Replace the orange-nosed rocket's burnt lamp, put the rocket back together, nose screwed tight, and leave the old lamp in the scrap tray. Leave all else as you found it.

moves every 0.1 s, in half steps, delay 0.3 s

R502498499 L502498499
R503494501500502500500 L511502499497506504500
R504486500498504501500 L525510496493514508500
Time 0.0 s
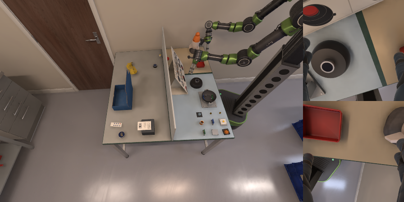C559 R631761576488599499472498596126t500425646i512574647m488574647e714691565 L592761506491600504543500590126t500575645i512426647m488426647e672694462

R506478499499508503500 L539516493488524515500
R509472500497510504500 L550518487483530520500
R515466499497512504500 L553516481480534522500
R518462500497514504500 L552514475480536522500
R522460500497518504500 L547508469479538525500
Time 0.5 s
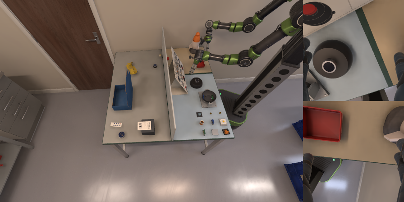C559 R632758576487599499476498597126t500425646i512574647m488574647e715692565 L598764505484599499554510584126t500575645i512426647m488426647e677696462

R526458498496520505500 L541504463479540525500
R529456499496520505500 L535496459479540525500
R533454499496522505500 L531490455478538523500
R536454499496522505500 L526484450478538523500
R536456499496522505500 L523480445477538521500
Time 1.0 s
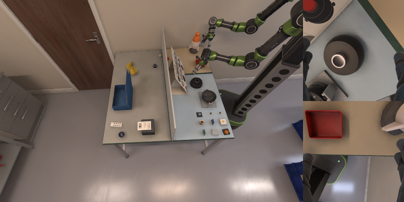C559 R635750576485599498487500599126t500425646i512574647m488574647e723695563 L605765499468594493569529566126t500575645i512426647m488426647e690700458

R535458498495522503500 L519474441477540521500
R535458498495522503500 L514468436477538521500
R536456499494522505500 L511464431476538519500
R538458498496520505500 L509458426473538518500
R539458498496520505500 L508452419473538517500
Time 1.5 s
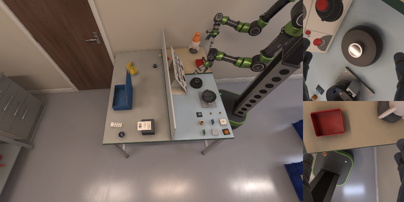C559 R642742576482598497502503600126t500425646i512574647m488574647e731698561 L609761488452587490578548541126t500575645i512426647m488426647e702702453

R539458498496522505500 L505448414472538515500
R539460498496522505500 L506444409471538513500
R538458498496522505500 L507440401469538510500
R539460498496522505500 L509434396467538506500
R540460499496522505500 L511432391465536502500
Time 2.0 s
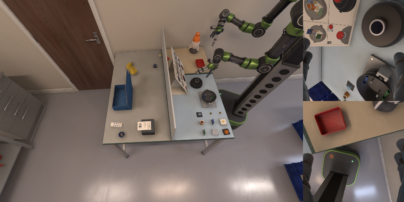C559 R650733576478597497518507598126t500425646i512574647m488574647e740700558 L609750471439578490578562506126t500575645i512426647m488426647e711702450

R540460499496522505500 L514430384466534500500
R539460498496522505500 L520430379464534496500
R539460498496522505500 L526428378466534491500
R539460498496522505500 L533428377466532486500
R540460499496520505500 L538430379467532484500
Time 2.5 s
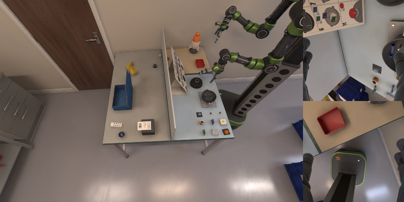C559 R657725576474597498533511594126t500425646i512574647m488574647e748701554 L612737448436576489575560473126t500575645i512426647m488426647e718701449

R540460499496520505500 L543432380467530479500
R540462499494522505500 L549436386469530476500
R539462498494522505500 L551438394471530475500
R541462497496522505500 L553442402474532471500
R539460498496522505500 L552444410474532471500
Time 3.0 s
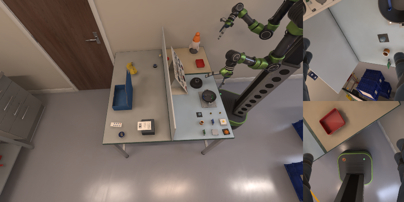C559 R664718576471596499544514588126t500425646i512574647m488574647e755702551 L619725427442580487573544447126t500575645i512426647m488426647e719701452

R539462498496520505500 L550448419475532470500
R538464498496520505500 L548450428477532469500
R536468499497518504500 L544452437477532469500
R531472499497516504500 L541454445477532469500
R529476499497514504500 L538458451478532471500
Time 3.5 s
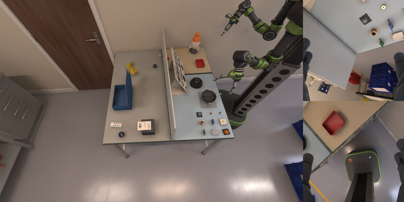C559 R672710576468595500557519580126t500425646i512574647m488574647e761701546 L630713409457589484563517424126t500575645i512426647m488426647e716701454

R524478499497512504500 L532460458478532471500
R520482499498510501500 L524468469483526477500
L515480481
hold
R503498501500500500500
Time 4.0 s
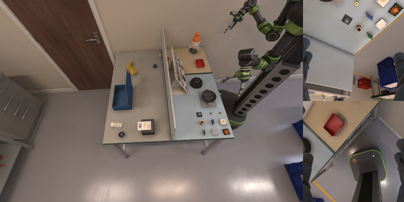C559 R676706575466594502563522574126t500425646i512574647m488574647e765701542 L636706400469593480548497412126t500575645i512426647m488426647e712702453

R502500499
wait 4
R504498500 L504498500
hold
hold
hold
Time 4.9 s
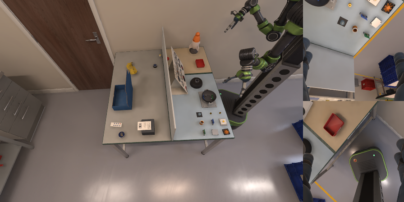C559 R677705575466594502564522574126t500425646i512574647m488574647e766701542 L637705399471593479545494411126t500575645i512426647m488426647e712702453

hold
B499501500
B495505498
L502500499 B490511496
B485517495
B480521494
B475526492
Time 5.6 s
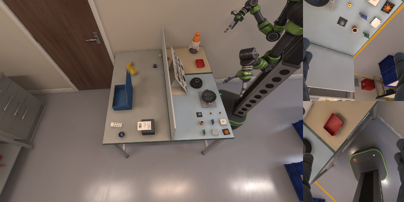C559 R677705575466594502564522573126t500425646i512574647m488574647e767701539 L637705399471593479545494411126t500575645i512426647m488426647e713702450

B471531490
B467536489
B463539488
B460543487
B457546486
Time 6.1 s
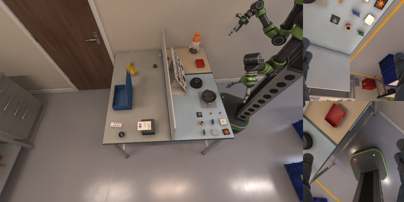C559 R687705556466594503567522571126t500425646i512574647m488574647e774701519 L640705382470593480542494409126t500575645i512426647m488426647e717702432

B455549485
B453551484
B452552484
B451553484
B450554483
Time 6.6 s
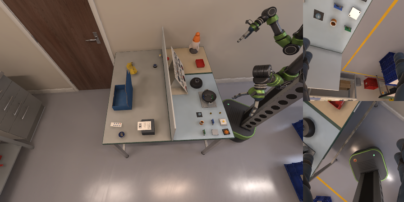C559 R700705526466594505570522568126t500425646i512574647m488574647e785701485 L644705355469593482537494407126t500575645i512426647m488426647e723702401

B450554483
B451553484
B453552484
B454550485
B456548485
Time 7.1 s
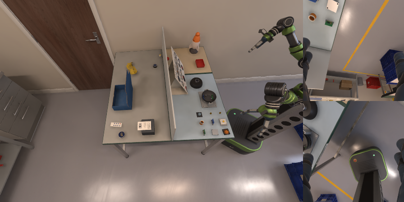C559 R713705492467594507574522563126t500425646i512574647m488574647e795701445 L647705323468593484531494405126t500575645i512426647m488426647e729702365

B459545486
B462541487
B465537489
B469533490
B473529491
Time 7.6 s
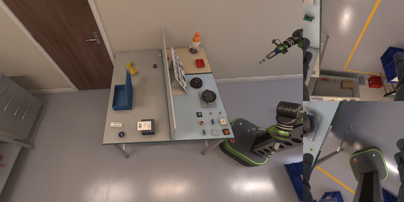C559 R722705460467594509578522559126t500425646i512574647m488574647e802701410 L647705296467593486526494404126t500575645i512426647m488426647e731702334

B477524492
B482519494
B487514496
B492508498
B497504498
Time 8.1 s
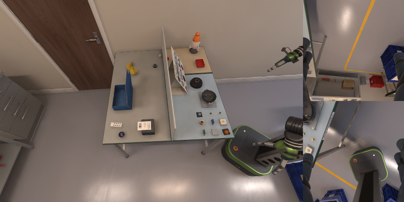C559 R727705442467594510580522557126t500425646i512574647m488574647e806701389 L647705280467593487523494403126t500575645i512426647m488426647e732702315

B499505496
B497512492
B493520486
B491529480
B489537475
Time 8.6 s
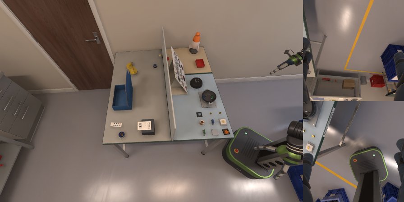C559 R728705440467594510580522556126t500425646i512574647m488574647e805701384 L646705279467593487522494403126t500575645i512426647m488426647e731702311

B486544470
B484550466
B484555462
B484560459
B483563456
